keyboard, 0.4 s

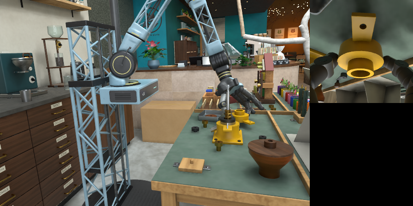R 370 296 1025, 20 86 -46, 93 -2 37, 74, tips 0 -51 176, 30 110 169, 0 46 178, -30 108 169. Camera 349, -1 21 98, 100 6 0

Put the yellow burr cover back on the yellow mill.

> a10 r98 s16 e12 x15 index 0 -6 4 ring 0 -9 5
